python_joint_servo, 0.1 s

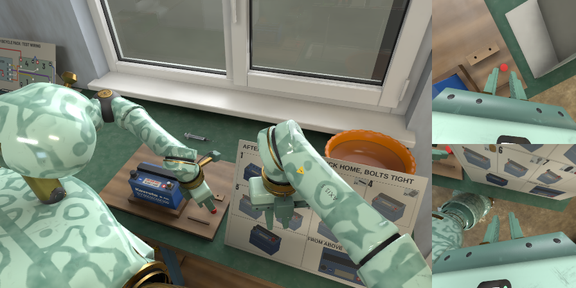R joints 129 64 -91 129 -112 123 -16, 402 -263 228, 0 -1 -100, 63 -77 1, 21. L joints 105 14 -99 114 -136 92 48, 451 -23 69, 24 -12 -96, -45 -89 0, 24. Torso joints 198. Base. Camera 56 -415 772, 57 49 -66, 60 -80 -8
right.servo_j([2.255, 1.116, -1.597, 2.247, -1.955, 2.151, -0.277])
right.gripper.move(0.021)
left.servo_j([1.840, 0.241, -1.728, 1.985, -2.373, 1.611, 0.845])
left.gripper.move(0.024)
torso.move(0.198)
base.move(0.000, 0.000, 0.000)

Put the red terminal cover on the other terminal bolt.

right.servo_j([2.254, 1.117, -1.596, 2.247, -1.955, 2.150, -0.277])
left.servo_j([1.833, 0.233, -1.738, 1.979, -2.394, 1.616, 0.871])
